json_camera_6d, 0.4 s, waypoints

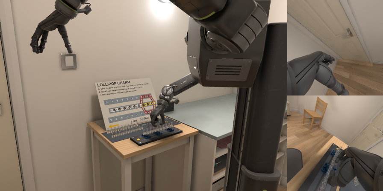R 81 170 1075, 9 99 9, -83 12 -55, 14, tips 14 20 91, 14 57 92, 5 37 57, -8 35 50, -18 33 46. L -281 -144 619, -1 97 23, 100 3 -7, 81, tips 13 10 103, 18 -89 104, 3 -89 105, -11 -90 102, -24 -88 86. Base. Camera 466, 1 -97 -23
{"right": {"position": [0.081, 0.170, 1.075], "rotation": [0.558, 0.023, -0.829, -0.825, 0.121, -0.552], "gripper": 0.014, "thumb": [0.014, 0.020, 0.091], "index": [0.014, 0.057, 0.092], "middle": [0.005, 0.037, 0.057], "ring": [-0.008, 0.035, 0.050], "little": [-0.018, 0.033, 0.046]}, "left": {"position": [-0.281, -0.144, 0.619], "rotation": [0.079, -0.226, 0.971, 0.997, 0.028, -0.075], "gripper": 0.081, "thumb": [0.013, 0.010, 0.103], "index": [0.018, -0.089, 0.104], "middle": [0.003, -0.089, 0.105], "ring": [-0.011, -0.090, 0.102], "little": [-0.024, -0.088, 0.086]}, "base": [0.000, 0.000, 0.000]}

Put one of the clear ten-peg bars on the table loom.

{"right": {"position": [0.081, 0.179, 1.078], "rotation": [0.548, -0.009, -0.836, -0.830, 0.119, -0.545], "gripper": 0.000, "thumb": [0.014, 0.022, 0.090], "index": [0.015, 0.052, 0.090], "middle": [0.005, 0.037, 0.056], "ring": [-0.008, 0.035, 0.050], "little": [-0.018, 0.034, 0.045]}, "left": {"position": [-0.281, -0.144, 0.620], "rotation": [0.079, -0.227, 0.971, 0.997, 0.029, -0.074], "gripper": 0.081, "thumb": [0.013, 0.010, 0.103], "index": [0.018, -0.089, 0.104], "middle": [0.003, -0.089, 0.105], "ring": [-0.011, -0.090, 0.102], "little": [-0.024, -0.088, 0.086]}, "base": [0.000, 0.000, 0.000]}
